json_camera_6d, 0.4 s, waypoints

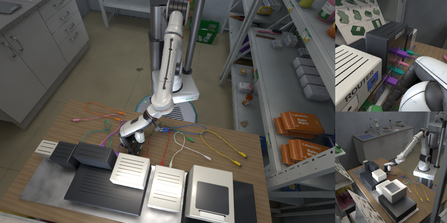R -168 195 781, -6 89 45, -100 -5 -4, 0, tips 11 50 176, 26 61 174, 9 63 98, -14 59 86, -30 57 78. Base. Camera 810, 5 -57 -82
{"arm": {"position": [-0.168, 0.195, 0.781], "rotation": [0.015, 0.448, -0.894, -0.998, -0.047, -0.040], "gripper": 0.000, "thumb": [0.011, 0.050, 0.176], "index": [0.026, 0.061, 0.174], "middle": [0.009, 0.063, 0.098], "ring": [-0.014, 0.059, 0.086], "little": [-0.030, 0.057, 0.078]}, "base": [0.000, 0.000, 0.000]}

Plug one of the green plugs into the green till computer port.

{"arm": {"position": [-0.166, 0.199, 0.778], "rotation": [-0.060, 0.459, -0.886, -0.993, -0.118, 0.007], "gripper": 0.000, "thumb": [0.022, 0.058, 0.175], "index": [0.024, 0.065, 0.176], "middle": [0.009, 0.063, 0.098], "ring": [-0.014, 0.059, 0.086], "little": [-0.030, 0.057, 0.079]}, "base": [0.000, 0.000, -0.001]}
